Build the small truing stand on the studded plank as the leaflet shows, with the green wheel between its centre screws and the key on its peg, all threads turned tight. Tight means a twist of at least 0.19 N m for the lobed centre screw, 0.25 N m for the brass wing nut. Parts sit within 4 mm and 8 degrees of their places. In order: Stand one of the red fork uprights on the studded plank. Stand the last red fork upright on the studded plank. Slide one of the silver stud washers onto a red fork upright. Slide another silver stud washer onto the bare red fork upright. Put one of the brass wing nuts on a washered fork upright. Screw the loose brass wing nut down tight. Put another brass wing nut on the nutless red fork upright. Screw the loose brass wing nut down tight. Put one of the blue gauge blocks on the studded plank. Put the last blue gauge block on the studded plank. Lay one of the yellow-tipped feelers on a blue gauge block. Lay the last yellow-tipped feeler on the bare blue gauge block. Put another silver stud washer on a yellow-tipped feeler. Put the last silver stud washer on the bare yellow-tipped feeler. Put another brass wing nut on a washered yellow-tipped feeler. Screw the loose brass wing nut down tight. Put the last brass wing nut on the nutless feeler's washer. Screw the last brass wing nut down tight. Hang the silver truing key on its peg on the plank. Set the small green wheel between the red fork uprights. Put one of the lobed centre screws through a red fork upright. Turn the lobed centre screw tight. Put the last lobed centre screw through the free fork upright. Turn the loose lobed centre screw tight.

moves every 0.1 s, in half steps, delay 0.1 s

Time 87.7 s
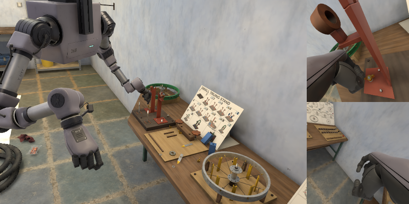C525 R458622393500600500569500427011t515528608i522564610m505543574r489540566l473538560e367605430 L501692665508600501445506416000t530451587i520463620m505457575r489460566l473463563e422592647

Lt493504493
Lt494505495i501487505
Lt494505494
Lt494506495i501485506
Lt495506494i501484507
Lt495507495
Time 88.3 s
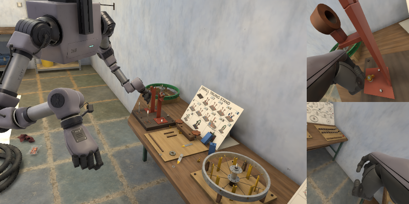C525 R458622393500600500569500427011t515528608i522564610m505543574r489540566l473538560e367605430 L501692665508600501445506416000t530455585i519465619m505457575r489460566l473462560e422592647

Lt495506495
Lt496502497i501492503
L500500500500502500500t498500498i500499500
L509502496507512497500t497500498i500502499
